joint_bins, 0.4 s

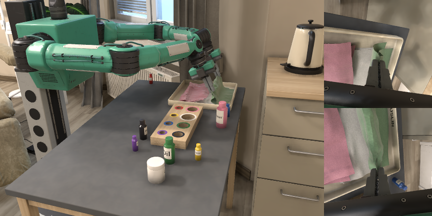R joints 89 1 -93 68 -114 77 -20, 733 92 883, 43 0 -90, 90 0 43, 3. L joints 81 48 -80 90 67 -75 -46, 732 303 886, 42 0 -91, 91 0 42, 2. Torso joints 538. Base. Camera 916 -1163 1355, -29 87 -41, 95 30 -4

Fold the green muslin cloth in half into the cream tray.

125 131 125 139 124 128 137 12 123 134 127 139 124 130 134 6 128 128 128 128
